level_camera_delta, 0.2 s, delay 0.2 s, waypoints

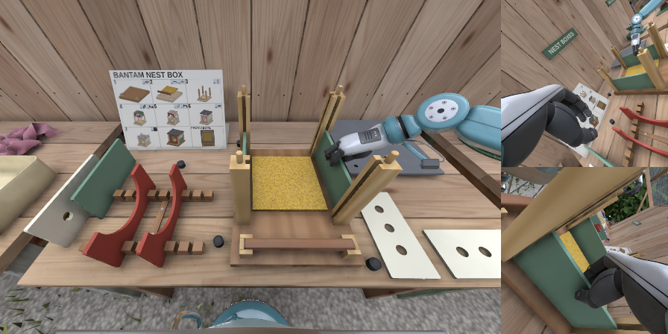R 252 360 347, -8 95 32, -100 -9 -1, 3, tips 14 38 124, 23 56 125, 5 57 125. L -400 123 205, 14 97 20, -55 25 -80, 23, tips 15 -28 124, 24 -65 125, 7 -66 125. Base. Head 0 48. Camera 495, 0 74 67, 100 0 0

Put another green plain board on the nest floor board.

R500506500499500500497t504523490i498486494m500491496 L499500499500500500499t500499500i500501500m500500500 B500499500
